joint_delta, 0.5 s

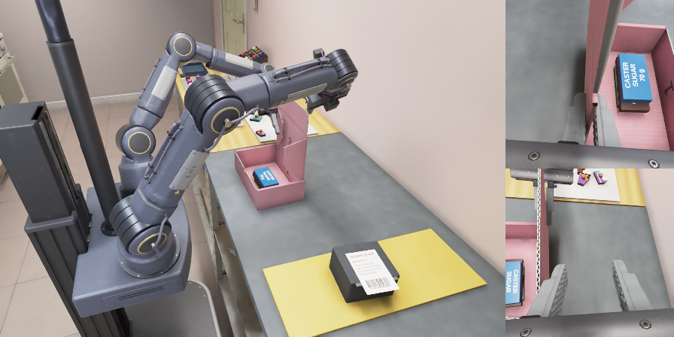R joints -19 35 -6 57 24 71 -87, 596 -13 308, 21 67 -71, 96 -2 26, 46. L joints 14 36 10 75 25 74 -104, 545 148 155, -1 -77 -64, -100 2 -1, 7. Torso joints 466. Base. Camera 135 -818 708, 25 79 -56, 95 -31 0

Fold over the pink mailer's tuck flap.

R411488495540448430563500 L500499500500500500500493 B500500500
